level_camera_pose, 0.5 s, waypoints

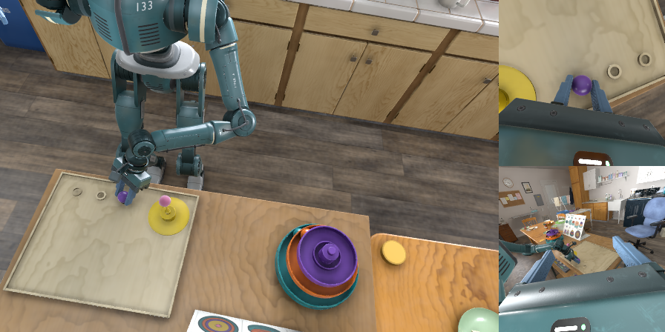R -600 586 694, 62 7 -78, -77 -9 -63, 110. L -285 959 428, -34 86 -38, -76 -1 65, 34. Base. Camera 1790, 9 86 50, 99 -10 0
R350647423562507422423491437110 L429740357466586462424499565034 B500500500

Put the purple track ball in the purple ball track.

R350646424 L446730360472586457415499553001
